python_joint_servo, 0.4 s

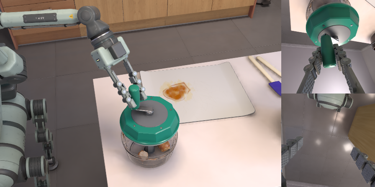R joints 150 12 -105 77 147 -103 64, 407 23 232, 0 0 -100, 0 100 0, 116. L joints 149 -6 100 85 59 65 133, 483 612 234, 53 36 -77, -56 83 0, 28. Torso joints 236. Camera 1086 520 831, -71 13 -69, 20 98 -3
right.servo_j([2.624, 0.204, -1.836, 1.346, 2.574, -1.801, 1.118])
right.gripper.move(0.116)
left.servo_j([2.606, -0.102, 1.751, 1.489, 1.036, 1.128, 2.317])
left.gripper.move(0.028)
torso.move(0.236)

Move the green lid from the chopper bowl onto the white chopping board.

right.servo_j([2.624, 0.205, -1.836, 1.347, 2.574, -1.801, 1.118])
left.servo_j([2.657, 0.011, 1.657, 1.402, 0.986, 1.163, 2.304])
left.gripper.move(0.000)
